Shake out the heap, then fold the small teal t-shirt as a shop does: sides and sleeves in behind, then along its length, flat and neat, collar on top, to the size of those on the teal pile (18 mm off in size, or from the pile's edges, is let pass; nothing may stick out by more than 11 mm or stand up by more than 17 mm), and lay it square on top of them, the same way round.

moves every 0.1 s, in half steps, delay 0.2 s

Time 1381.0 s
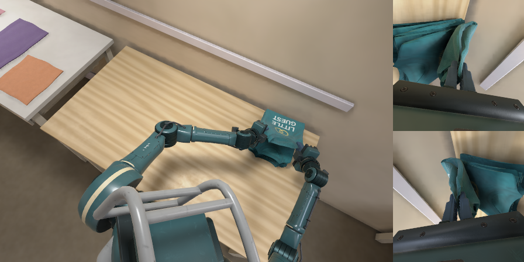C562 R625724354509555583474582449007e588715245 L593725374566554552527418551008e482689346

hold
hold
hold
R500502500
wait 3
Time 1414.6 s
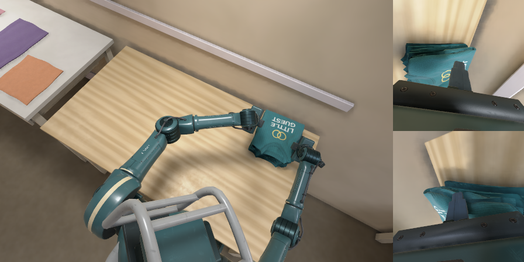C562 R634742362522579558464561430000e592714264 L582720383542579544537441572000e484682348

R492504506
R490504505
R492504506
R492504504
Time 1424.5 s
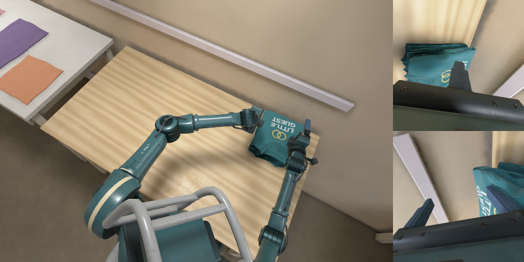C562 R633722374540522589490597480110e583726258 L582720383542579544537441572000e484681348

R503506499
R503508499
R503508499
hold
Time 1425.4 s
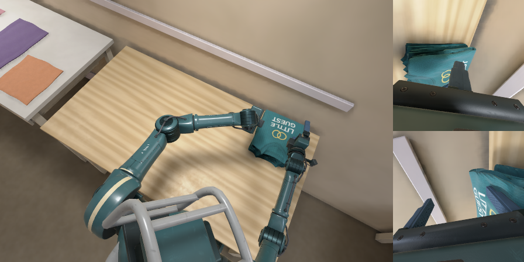C562 R634725374540522589490597480110e583726257 L582720383542579544537441572000e484681348

R501506498
R502506501
R502506501
hold
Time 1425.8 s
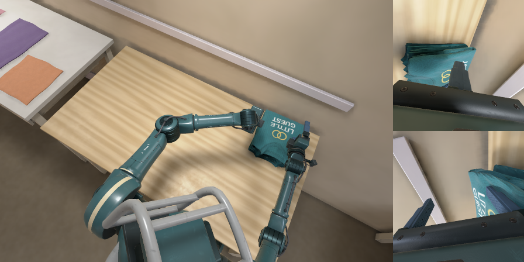C562 R634726373540522589490597480110e584727257 L582720383542579544537441572000e484681348

hold
R500500500
R500496500
R500492500
R500488500
R500486500e497500503
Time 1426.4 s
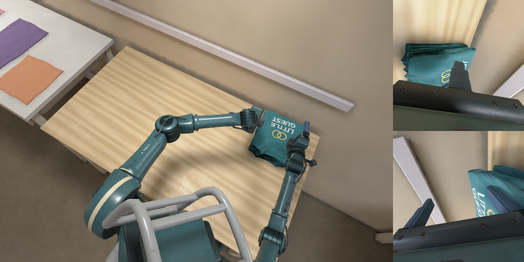C562 R634725374540522589490597480110e584726257 L582720383542579544537441572000e484681348

R500486500e497498503
R500486500e499498502
R500486500
R501488498
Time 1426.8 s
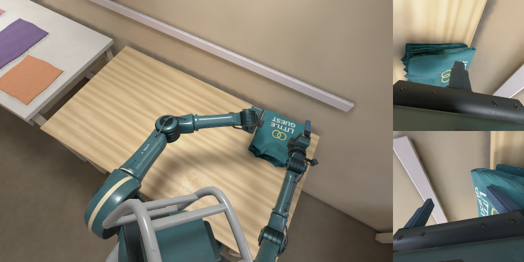C562 R634723373540522589490597480110e583726257 L582720383542579544537441572000e484681348

R494484492
R490480481
R486480478
R486482478
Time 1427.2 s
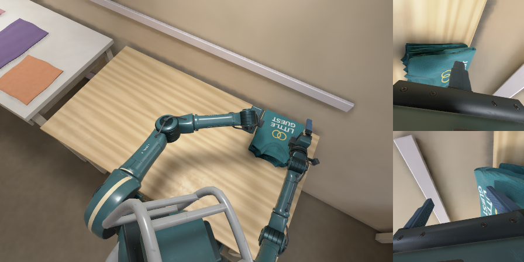C562 R633719372540522589490597480110e583727256 L582720383542579544537441572000e484681348

R491490488
R497498497
R500500500
hold
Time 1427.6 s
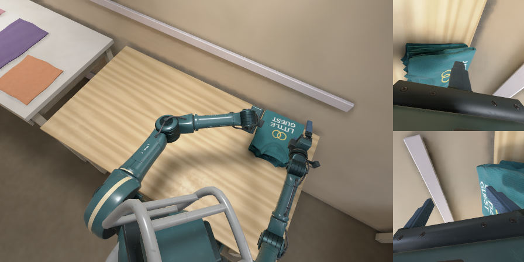C562 R631716369540523589490597480110e583728254 L582720383542579544537441572000e484681348

R498500495
R482502472
R466504448
R459504435
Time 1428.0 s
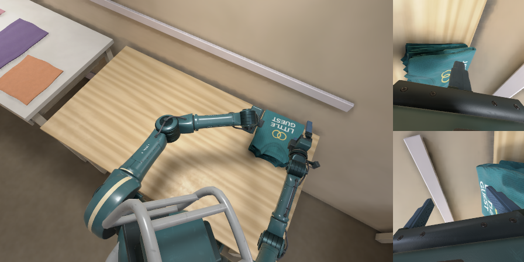C562 R630716366540522589490597480110e582730252 L582720383542579544537441572000e484681348

R459504435e473536444
R459504435e469534444
R458504434e469530443
R458504432e473526439
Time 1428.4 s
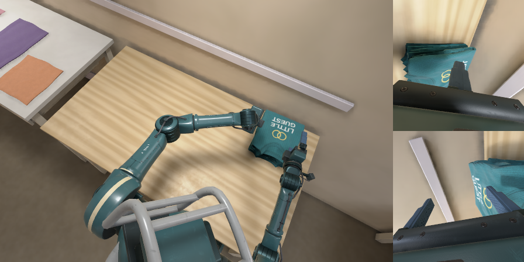C562 R622717354540523589490597480110e579736243 L582720383542579544537441572000e484681348

R461508437500500500470e472522441
R471518456502498501500e475516451
R481528474
R489536483503498499500
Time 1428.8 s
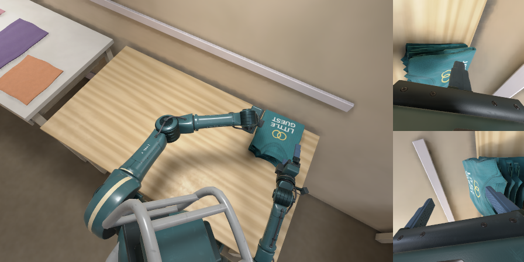C562 R613719340540522589490597480103e572742230 L582720383542579544537441572000e484681348

R488536485
R488536485503498499500
R486536485503498499500
R488536485503498499500
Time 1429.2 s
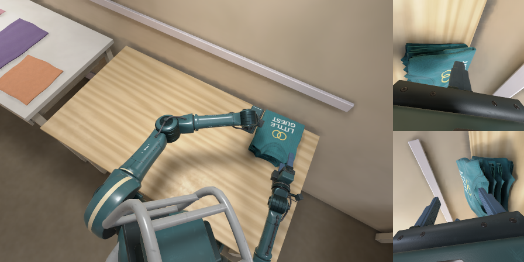C562 R610727336539520590491598482080e567744221 L582720383542579544537441572000e484681348

R488534485503498499500
R488536485503498499500
R488534485503498499500
R493520491
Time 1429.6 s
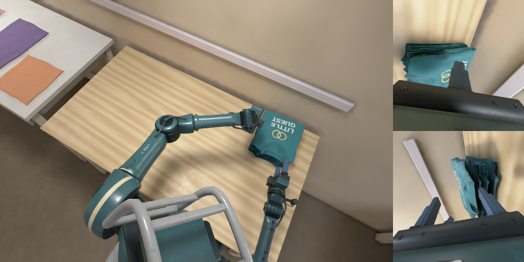C562 R607734333537518591492598484080e564745215 L582720383542579544537441572000e484681348

R497506497
hold
hold
R514490496492500504460 L504496495499500502530
R531480492484502509500 L506492489499502502500
